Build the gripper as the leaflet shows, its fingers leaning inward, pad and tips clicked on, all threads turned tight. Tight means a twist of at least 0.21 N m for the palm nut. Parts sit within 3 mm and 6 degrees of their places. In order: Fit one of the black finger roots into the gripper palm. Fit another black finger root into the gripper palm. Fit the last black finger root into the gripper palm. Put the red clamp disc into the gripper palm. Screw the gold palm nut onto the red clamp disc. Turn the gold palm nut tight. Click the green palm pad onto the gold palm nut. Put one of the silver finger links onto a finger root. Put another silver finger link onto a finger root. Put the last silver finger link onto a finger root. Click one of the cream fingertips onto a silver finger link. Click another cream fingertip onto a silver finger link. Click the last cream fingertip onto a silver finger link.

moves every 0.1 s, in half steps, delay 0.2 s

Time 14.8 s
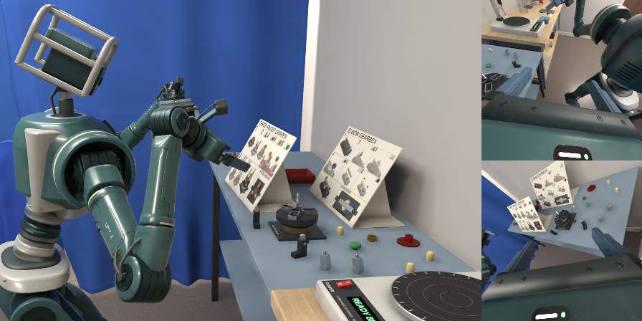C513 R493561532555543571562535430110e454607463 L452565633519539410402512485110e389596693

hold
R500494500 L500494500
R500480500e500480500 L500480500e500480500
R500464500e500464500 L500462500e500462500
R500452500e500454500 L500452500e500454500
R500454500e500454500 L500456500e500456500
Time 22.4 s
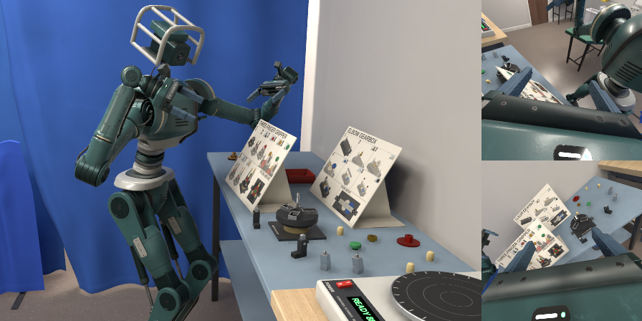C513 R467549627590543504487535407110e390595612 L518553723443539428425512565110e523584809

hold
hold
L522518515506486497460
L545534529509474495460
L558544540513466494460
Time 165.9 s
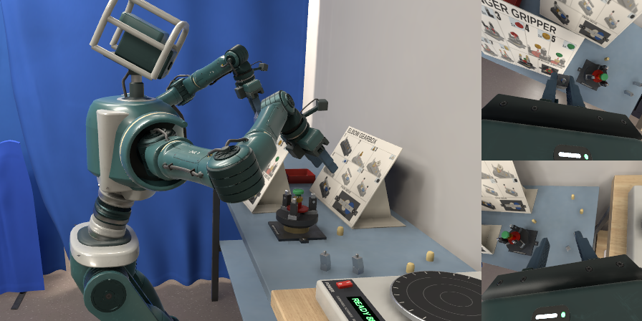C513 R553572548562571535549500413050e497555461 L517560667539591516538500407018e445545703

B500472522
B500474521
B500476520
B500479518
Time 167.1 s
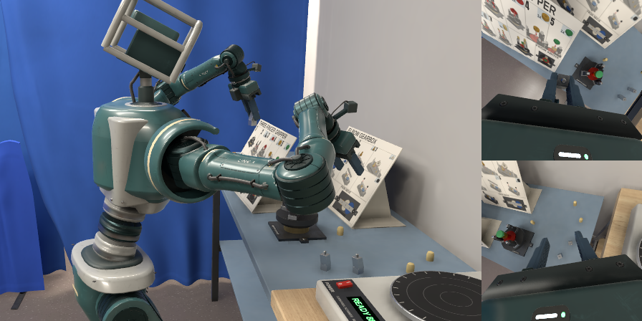C513 R567572544555570544563500422050e525555448 L512560655536591522552500414018e435545680

hold
hold
hold
L518518476500490500500
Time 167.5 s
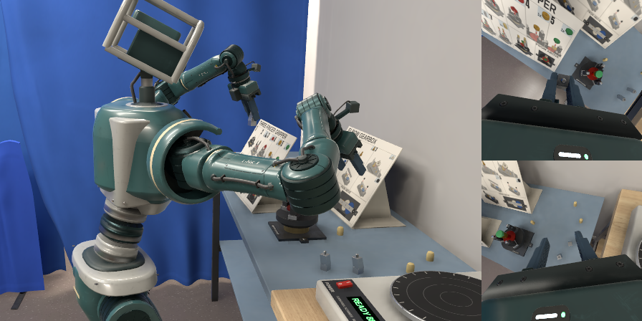C513 R567572544555570545563500423050e527555448 L511560654536591522553500415018e435545679

L536536451500482500500e545480482
L551550429500476500500e567476472
L554550423500472500500
L557550418500470500500e592484453
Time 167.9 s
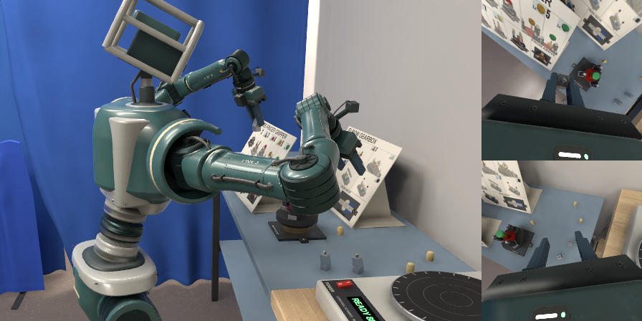C513 R567572544555570545563500423050e527555448 L516565648534591525560500420018e440543677

L559548418500470500500e589474443
L559546418500472500500e588482436
L557548418500472500500
L554556421498470500500
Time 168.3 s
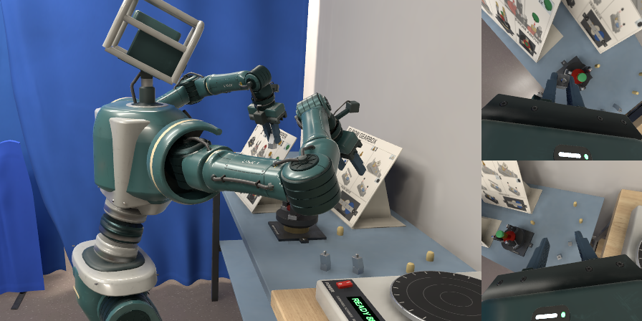C513 R567572544555570545563500423050e527555448 L528576631527591532576500434018e458539667

L551566427498470498500
L541580441500472498500
L529586458500474500500
L516576476500480500500
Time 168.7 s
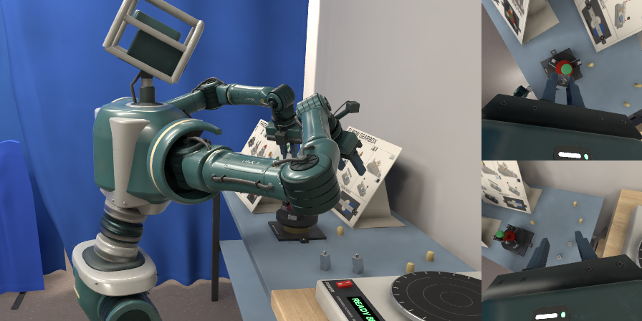C513 R567572544555570545563500422050e527555448 L539588615520591537588500452018e476541653

L505558491500488500500
L500532498
hold
L500500500
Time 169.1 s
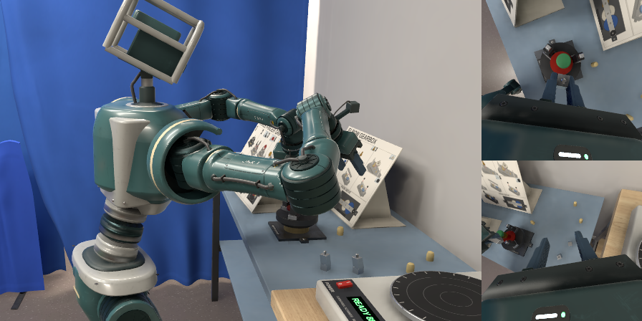C513 R567572544555570545563500423050e527555448 L542603611515591540593500463018e483548645

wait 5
L500510500
L500520500
L500520500
L500514500
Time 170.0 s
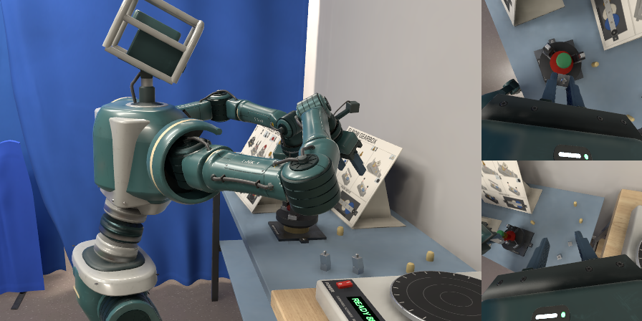C513 R567572544555570545563500423050e527555448 L542603611515591539593500463018e483549645

L500510500
L500512500
L500520500
L500528500
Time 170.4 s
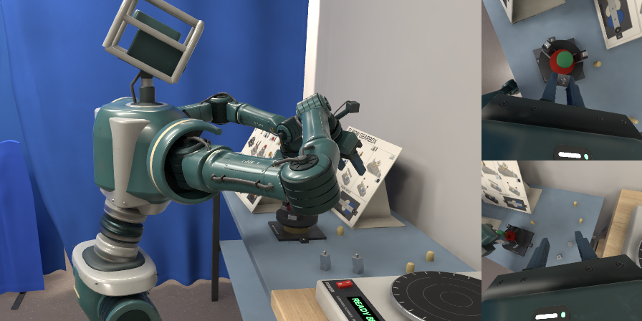C513 R567572544555570545563500423050e527555448 L542607611515591539593500463018e484551645

L500520500
L500508500
hold
L500506500500500500500
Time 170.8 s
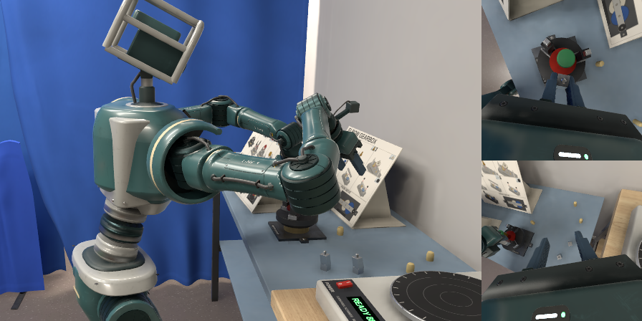C513 R567572544555570545563500423050e527555448 L542611611515591540593500463018e484553645

L500506500500500500510
hold
hold
hold
L500494500
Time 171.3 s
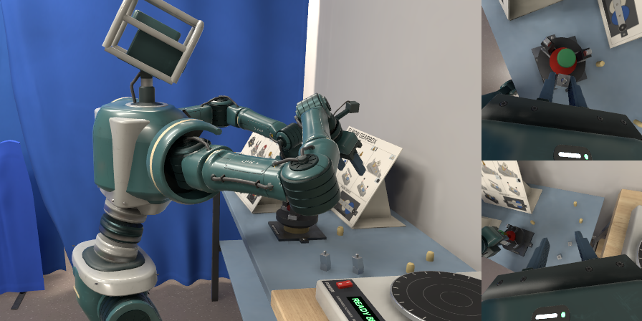C513 R567572544555570545563500423050e527555448 L542612611515590540593500463028e484554645

L500468500
L500436502500502500500
L497410506504512499500
L492400513509522495500
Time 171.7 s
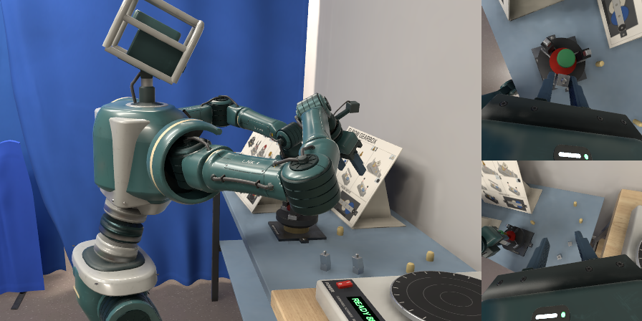C513 R567572544555570545563500423050e527555448 L542609611515591540593500463028e484553645

L482400526511526496500
L474406537509528495500
L464416549509528493500
L455428558509528493500
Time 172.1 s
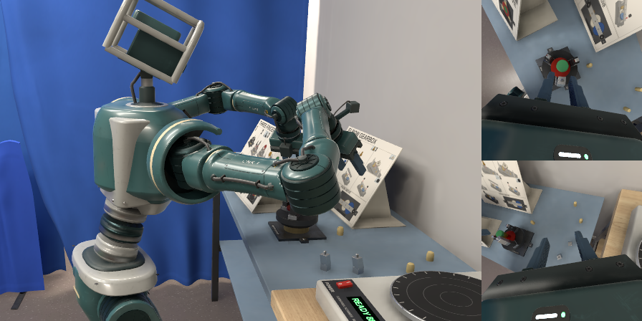C513 R567572544555570545563500423050e527555448 L540590614523588542587500452028e479542649

L448440565509528493500
L445448569509528493500
L443456572509528491500e397494565
L440462574507528491500e388504562
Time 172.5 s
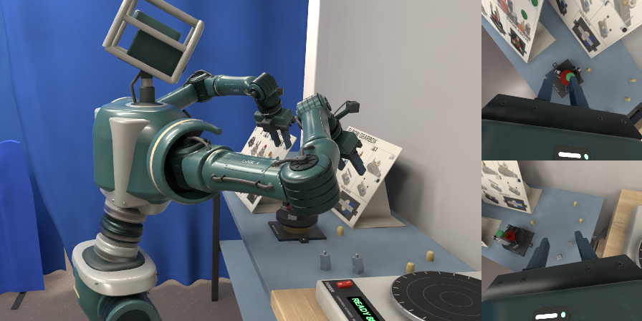C513 R567572544555570545563500423050e527555448 L532574625536584541576500435028e465535661

L438466576507528493500e382516557
L438468576507528491521
L440468576507526491500
L440468574505526491500
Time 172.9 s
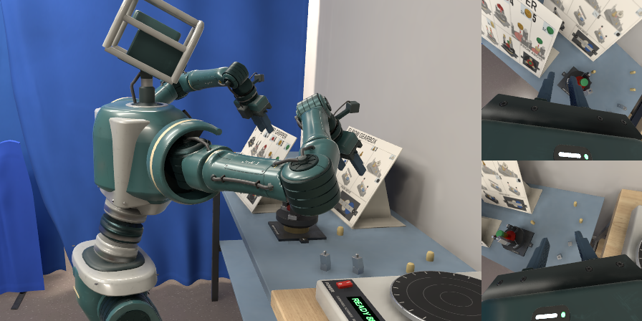C513 R567572544555570545563500423050e527555448 L519566640549579537560500420028e442536674

L443466570505526491500
L444468564505526491500
L456472552503520492500
L468478538503514494500
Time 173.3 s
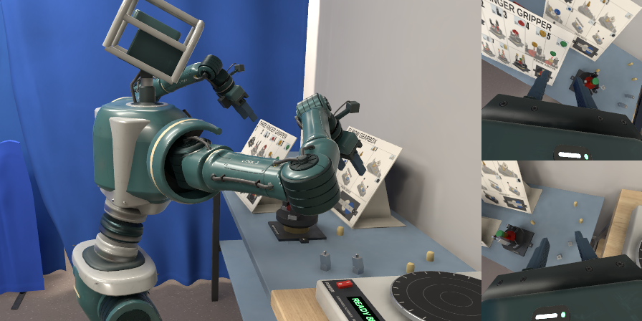C513 R567572544555570545563500423050e527555448 L507559656561574529544500410049e416545680

L485488520500508498500
hold
L500500500500500500500
hold
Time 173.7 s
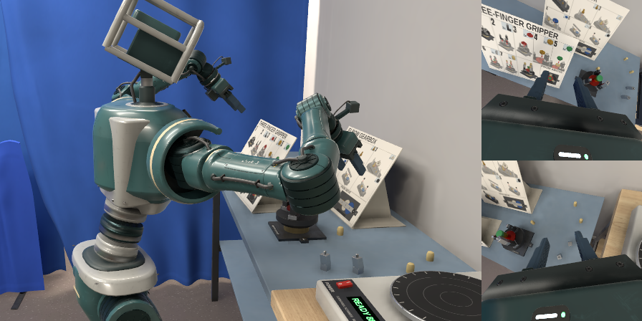C513 R567572544555570545563500423050e527555448 L499554664567570523533500406049e402550680

R500504500500500500495 L500500500
R504530501498500502500
R508562503495500505500
R514586504495500507500
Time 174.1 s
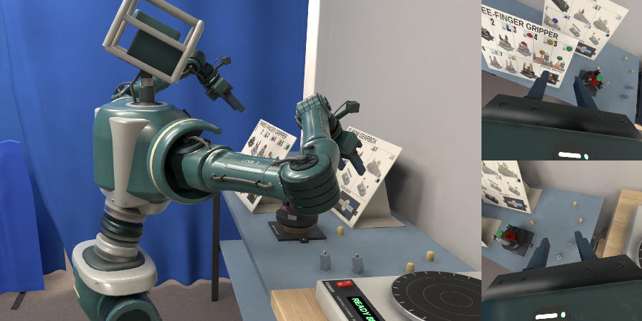C513 R567572544555570545563500423045e527555448 L499554664567570523533500406049e402550680

R516598504495502507500
R518602505495502507500
R517602507495500507500
R515602506493500507500
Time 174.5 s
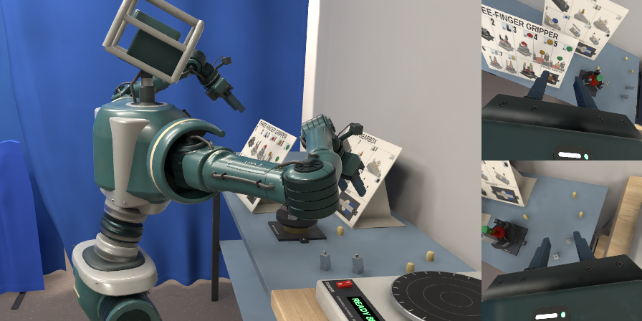C513 R570588545552574542563500422045e528558449 L500554664567570523533500406049e402550680

R514602504493502507500
R510600503495500507500e518514517
R506592501495500505500
R504572503495500503500
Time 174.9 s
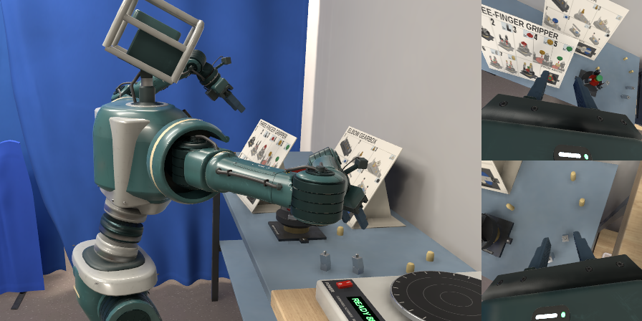C513 R574610546548579538562500422045e531562452 L500554664567570523533500406049e402550680

R502552502497502504500
R502526500
R500510500
hold
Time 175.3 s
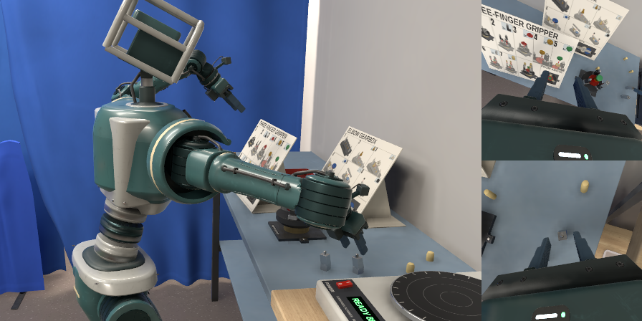C513 R575626546545582536562500422045e534565455 L500554664567570523533500406049e402550680

hold
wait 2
R502498500
hold
hold
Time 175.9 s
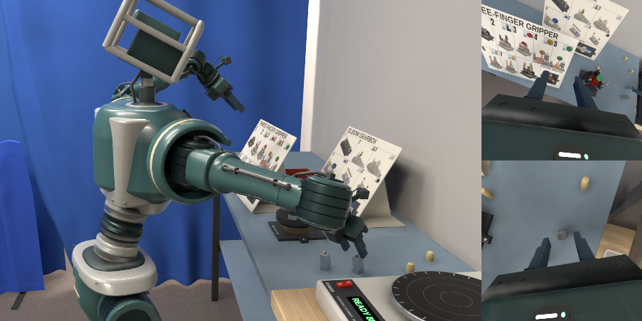C513 R575627546545582536562500421045e534565456 L500554664567570523533500406049e402550680

hold
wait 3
R503494494500514502500
R506490489498530502500
R506490487498538502500
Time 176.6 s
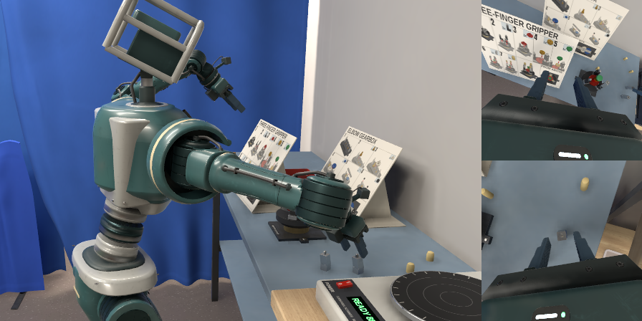C513 R575627546546582535561500421045e534565456 L500554664567570523533500406049e402550680

R506492485498538502500
R506492485498538502500
R506492485500538502500e515494520
R506492485499538504500
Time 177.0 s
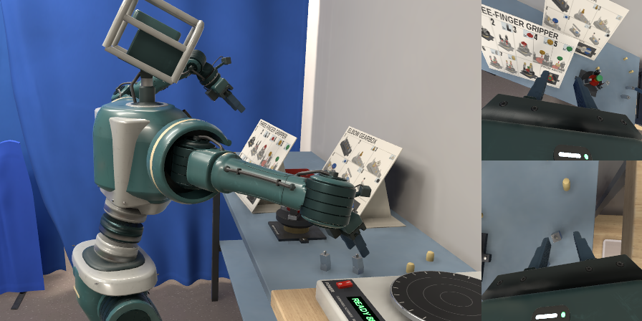C513 R576625543552583521538500408045e536565458 L500554664567570523533500406049e402550680

R507492483499538504500
R505494482497536504500
R505496482498536502500
R504494484500538502500
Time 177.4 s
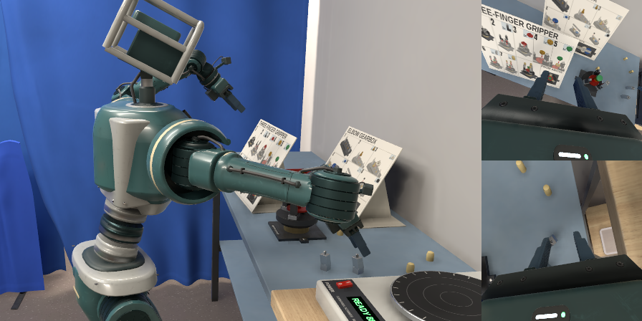C513 R577623540553584507512500401045e539565463 L500554664567570523533500406049e402550680

R504496484499538504500
R504496484499538504500
R504496484502538502500
R503496482502536502500
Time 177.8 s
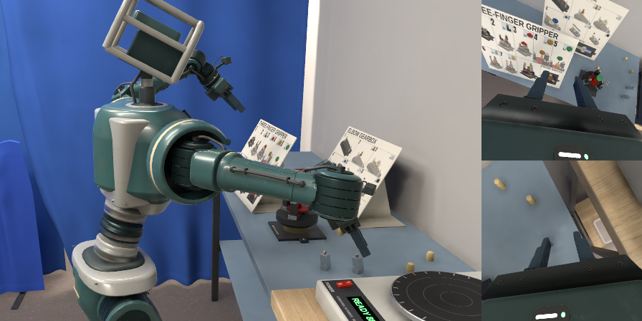C513 R578622537551586492485500401045e542565467 L500554664567570523533500406049e402550680

R503496482500536502500e509492518
R505496482500538502500e509496520
R504498484502538502500e508496515
R502500484501538504500e506504513
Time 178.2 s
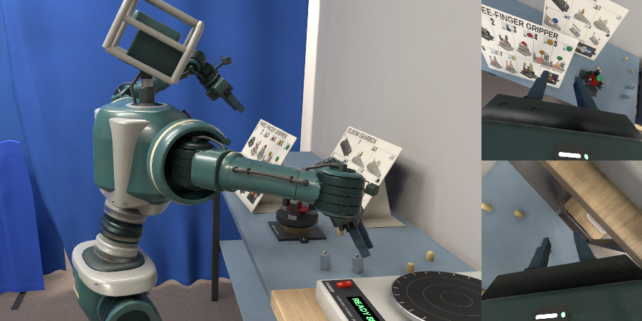C513 R579621533546587480459500409045e544565470 L500554664567570523533500406049e402550680

R502500484502538502500e506502513
R500500484502536502500
R502500484502536502500
R502500484502538502500
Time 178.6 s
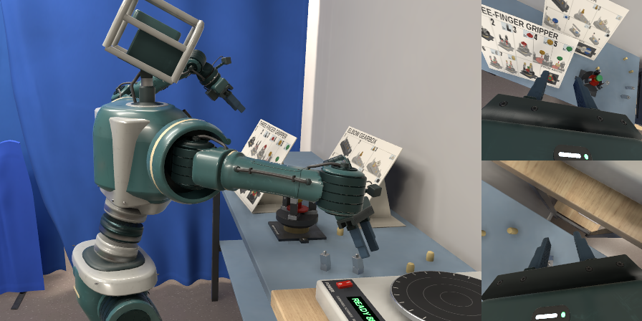C513 R580621530537588469436500424045e545565473 L500554664567570523533500406049e402550680

R500504484502538502500
R500504486502536500500
R500506488502536500500
R500508488502538502500
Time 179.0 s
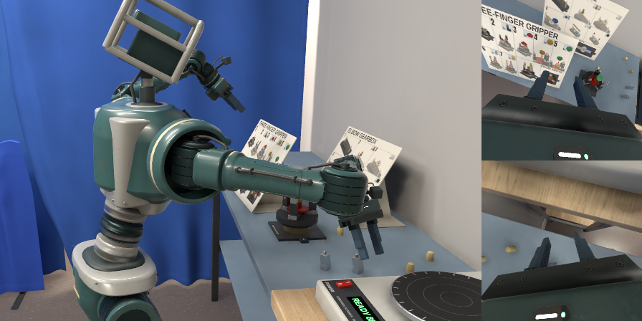C513 R580621526526589462417500444045e546566475 L500554664567570523533500406049e402550680

R500510488504538503500
R500510490504538501500
R499510492502536500500
R499516496502530500500
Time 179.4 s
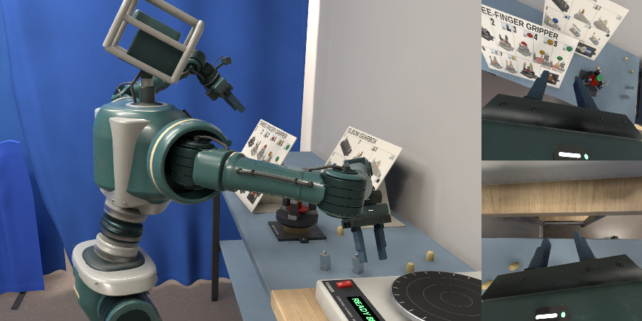C513 R580623524514590459405500468045e546567477 L500554664567570523533500406049e402550680

R499518496502524500500
R499512496502514500500
hold
R500500500
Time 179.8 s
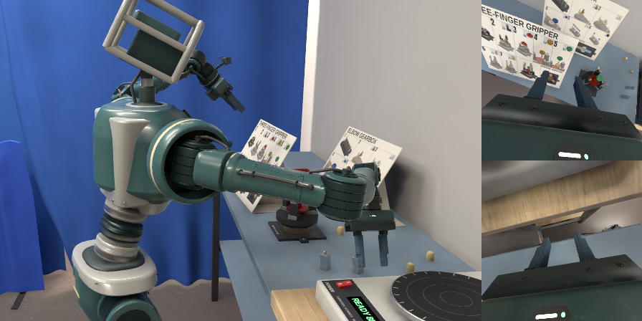C513 R579626523505591458401500488045e547569478 L500554664567570523533500406049e402550680

hold
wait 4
R499496504498484500500
R499494510496468499500
R498492512494462499500
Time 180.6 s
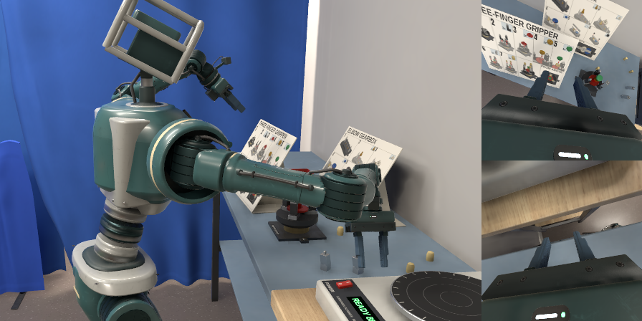C513 R579626523505591458401500488045e547569478 L500554664567570523533500406049e402550680

R498492512494462497500
R498494512496462497500
R496494512496460497500
R496494514496460499500e499486494
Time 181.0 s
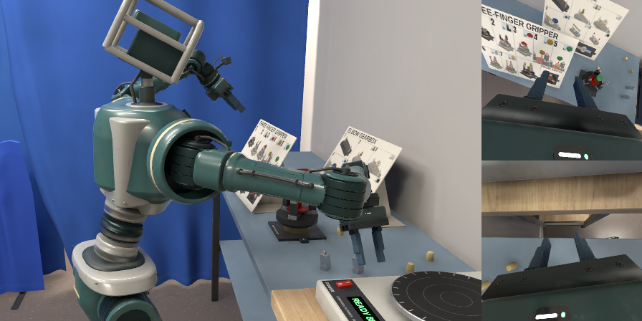C513 R579625525518589458408500461045e547568478 L500554664567570523533500406049e402550680

R498494516496462497500
R498494516496462497500
R498496514496462497500
R498496514496462497500 L500500500
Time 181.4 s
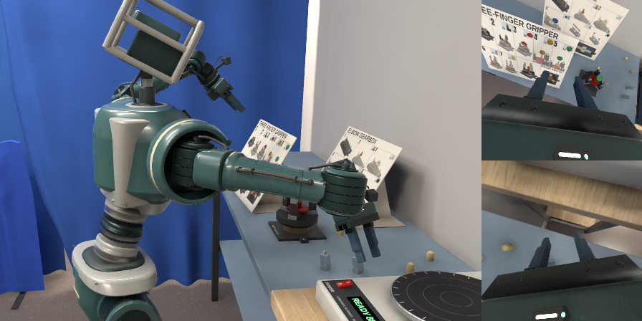C513 R578623528531587462422500437045e546566476 L500554664567570523533500406049e402550680

R496498516497462495500
R495498518497462495500
R495498518497460495500
R497496518499460496500
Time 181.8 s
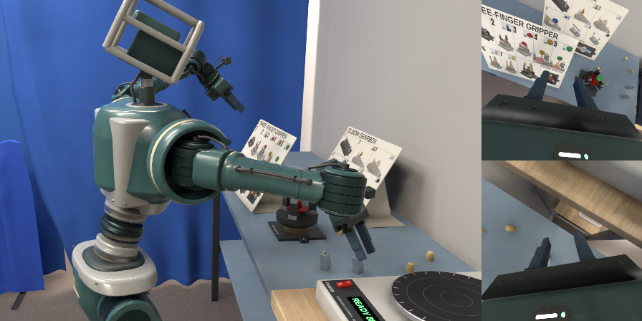C513 R578623531543585470443500418045e546566474 L500554664567570523533500406049e402550680

R495498518499462496500
R495498518499462496500
R495500518499462496500
R495500518499462496500
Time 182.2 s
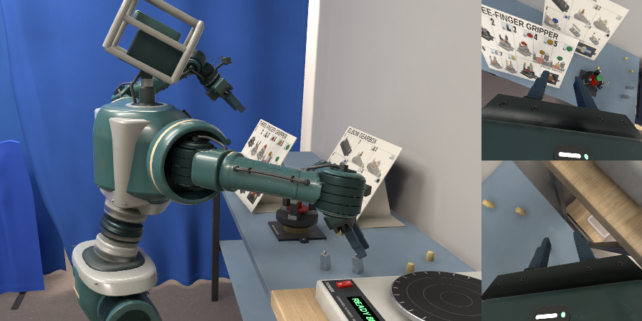C513 R577622535552583482468500405045e544565471 L500554664567570523533500406049e402550680

R493500519501460496500
R495500519501460496500
R495502519501462496500e487494476
R495504519501462496500e487494478
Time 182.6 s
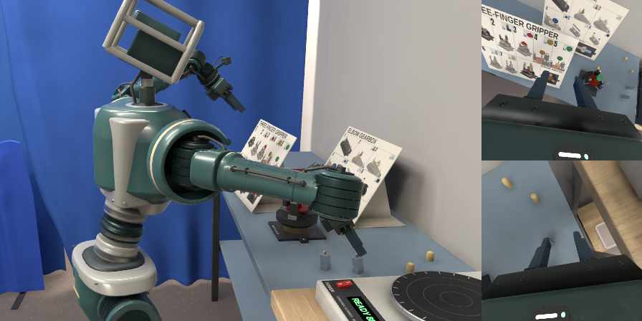C513 R576622539558582498496500400045e542565467 L500554664567570523533500406049e402550680

R495504518501462496500e485496478
R495508518501462496500
R495510518503460494500
R498512516503460494500
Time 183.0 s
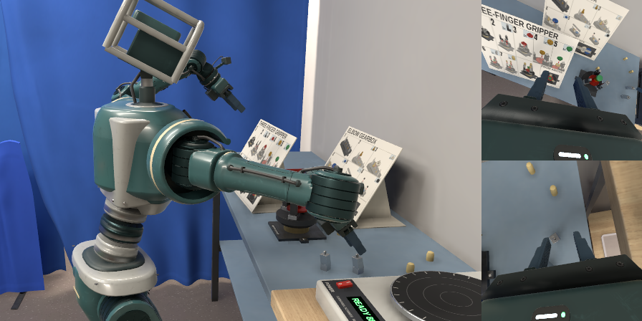C513 R575623543559580514523500403045e539565463 L500554664567570523533500406049e402550680

R500510512503462496500
R500514510502468498500
R503518509502474498500
hold
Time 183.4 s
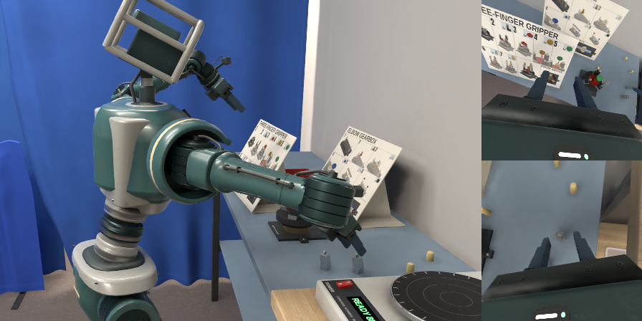C513 R574625546555577531549500413045e535565457 L500554664567570523533500406049e402550680

R500504502
R500500502500498500500
R500500500
hold
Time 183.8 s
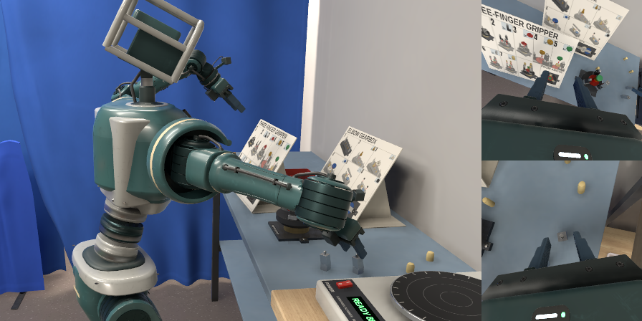C513 R575627547553577536556500417045e534566456 L500554664567570523533500406049e402550680

hold
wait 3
R505514505500496500500
R511530510500494500500
R514542512500494500500
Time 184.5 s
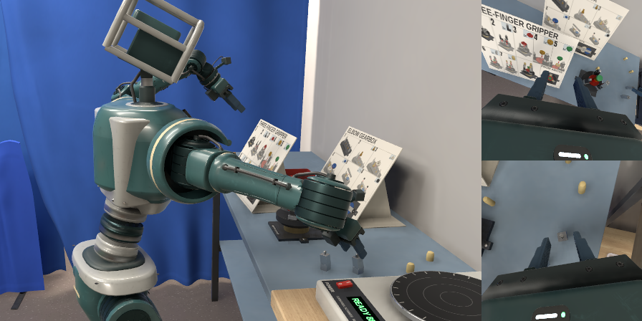C513 R575627547553577537557500418045e534565455 L500554664567570523533500406049e402550680

R516540513500498500486
R513530510
R509518507
R504510503
